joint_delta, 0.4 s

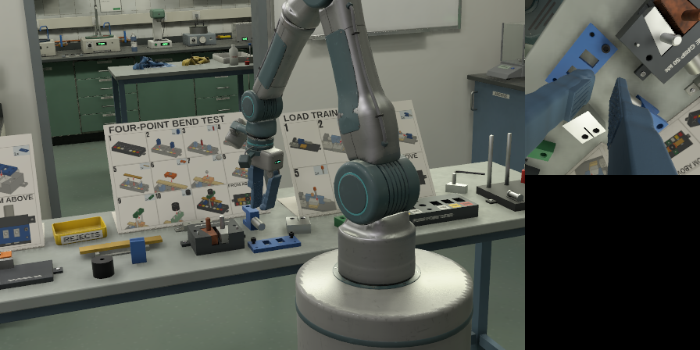R joints -20 12 131 1 30 80, 415 144 105, 11 5 -99, 87 48 12, 21. Torso joints 131. Base. Camera -1154 523 637, 93 -23 -28, -25 -97 -4

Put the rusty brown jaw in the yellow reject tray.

R487499499531490310500 B500500500
